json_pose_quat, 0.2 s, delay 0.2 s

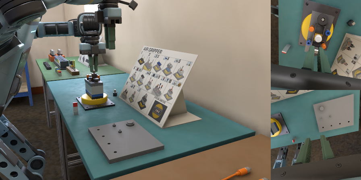R 442 -365 306, 0 1 -100, 16 -99 -1, 23. L 410 -84 172, 0 0 -100, 99 17 0, 9. Base. Camera 299 -1175 381, 26 92 -28, 96 -28 -1
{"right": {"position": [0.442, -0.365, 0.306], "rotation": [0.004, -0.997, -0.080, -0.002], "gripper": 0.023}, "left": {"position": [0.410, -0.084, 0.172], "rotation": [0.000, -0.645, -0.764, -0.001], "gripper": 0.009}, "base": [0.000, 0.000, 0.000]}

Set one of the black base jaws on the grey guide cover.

{"left": {"position": [0.410, -0.083, 0.161], "rotation": [-0.001, -0.647, -0.762, -0.004], "gripper": 0.000}}
